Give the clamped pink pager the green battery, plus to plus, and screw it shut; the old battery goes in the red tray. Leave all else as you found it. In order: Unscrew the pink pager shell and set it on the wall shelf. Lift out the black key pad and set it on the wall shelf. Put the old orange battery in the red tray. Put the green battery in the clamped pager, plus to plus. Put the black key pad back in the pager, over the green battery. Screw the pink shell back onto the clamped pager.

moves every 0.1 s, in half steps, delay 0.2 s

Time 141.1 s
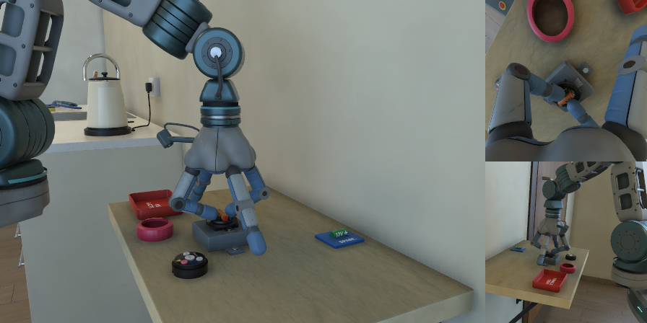C512 R492558396500600500590500544010t500485627i624500638m500515627r376500638e429458400

Rt500502498m500496497
Rt500507492i497500503m500488488r503500503
Rt500511486i494500506m500481478r506500505
Rt500512486i493500506m500480476r507500506
Rt500511490i492500506m500482481r507500506
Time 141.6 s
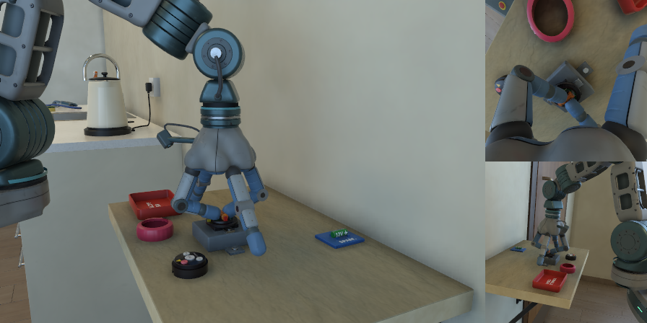C512 R492558396500600500590500544002t500489625i623500639m500511626r377500639e429458400

Ri493500506r507500505
Rt500512489i493500505r507500505
Ri493500505m500481479r507500505
Ri494500504r507500505
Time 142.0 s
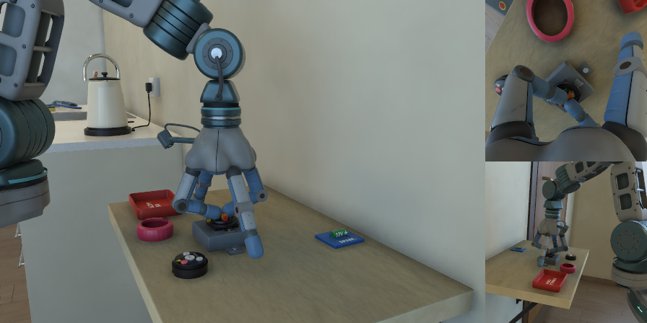C512 R492558396500600500590500544001t500490625i615500646m500509625r385500646e429458400

Rt500512488i494500504r507500505
R500498500r504500503
R500496500i497500502r501500500
R500492500r497500498
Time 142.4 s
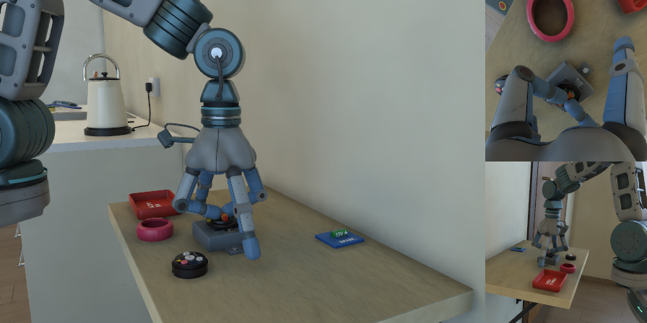C512 R492558396500600500590500544001t500490625i607500652m500509626r394500652e429458400

R500488500
R498482498
R498480498
R500484500t500513486i501500499m500481477r499500499
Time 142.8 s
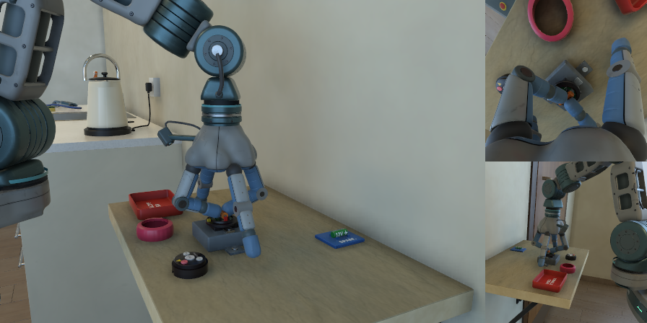C512 R492556396500600500590500543000t500490626i605500653m500509627r392500651e429458400

R502484502
R500486500
Ri498500501
Ri496500502
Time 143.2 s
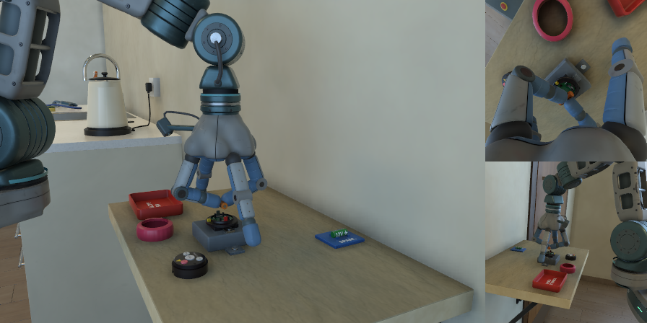C512 R492553396500600500590500544000t500490626i605500652m500509627r391500651e427457400

hold
hold
R500488500t500511488i496500502m500484480
R498474502t500509491i495500502m500486484r501500501
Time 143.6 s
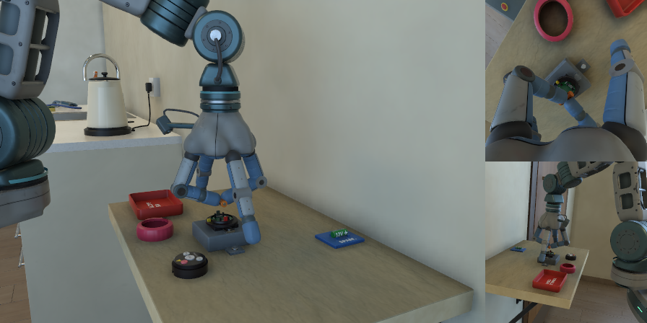C512 R492552395500600500590500544000t500490626i602500654m500509627r391500650e427457400

R491454509502498500500t500507493i495500502m500489488
R481446521502496500500t500505496i495500502m500492492
R460452540500494500500t500504497m500494494
R440466561500492500500t500503498i499500500m500495495e433494526
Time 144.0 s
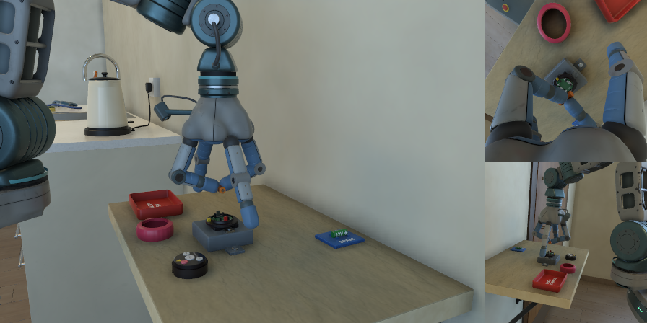C512 R491545397500600501590500544001t500489626i597500656m500509627r392500651e424456400

R430490571500492500500t500502499i502500499m500497497r498500499
R428510573500492500500t500501499i507500497m500498498r496500497
R432526571500492502500i509500496r495500496
R434536570500492502500i509500496r495500496
